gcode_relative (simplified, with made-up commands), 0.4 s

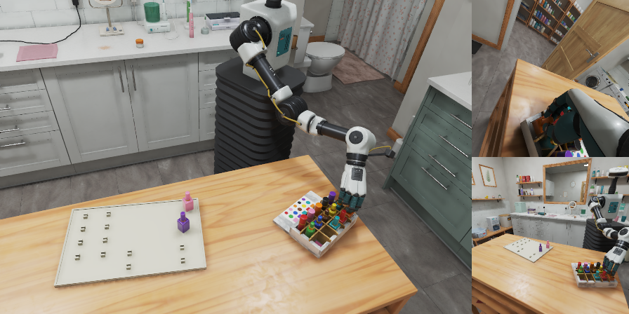R 651 -345 87, 2 -6 -100, 55 -83 7, 9, tips 14 36 124, 22 59 125, 5 60 125, -10 40 66, -22 39 59. Base. Camera 853 -1199 923, -49 59 -64, 74 67 6

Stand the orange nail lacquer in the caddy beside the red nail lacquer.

G91 G1 X-0.1 Y0.1 Z2.1 A0.0 B0.0 C0.2 S19.2
M100 (thumb) -1.6 -13.2 2.1
M100 (index) 0.4 10.9 1.9
M100 (middle) -0.1 7.6 0.8
